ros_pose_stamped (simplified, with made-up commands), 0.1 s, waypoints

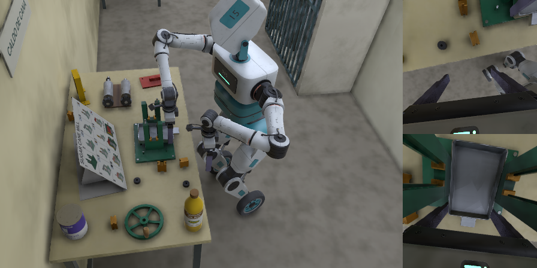R 445 -20 842, 2 -1 -100, -35 -94 0, 120. L 381 250 895, 0 0 -100, -40 -92 0, 128. Base. Camera 991 1172 2251, -36 -58 -73, -87 49 4
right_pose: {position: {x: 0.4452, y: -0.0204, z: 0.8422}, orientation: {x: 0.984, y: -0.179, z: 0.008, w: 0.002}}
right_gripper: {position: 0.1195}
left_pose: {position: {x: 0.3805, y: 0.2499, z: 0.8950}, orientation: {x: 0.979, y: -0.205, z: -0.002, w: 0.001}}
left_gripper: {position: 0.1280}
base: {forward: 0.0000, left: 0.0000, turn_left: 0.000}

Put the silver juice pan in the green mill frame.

right_pose: {position: {x: 0.4294, y: -0.0147, z: 0.8476}, orientation: {x: 0.984, y: -0.180, z: 0.008, w: 0.001}}
right_gripper: {position: 0.1144}
left_pose: {position: {x: 0.3798, y: 0.2498, z: 0.8961}, orientation: {x: 0.979, y: -0.205, z: -0.002, w: 0.001}}
base: {forward: -0.0001, left: 0.0000, turn_left: 0.000}
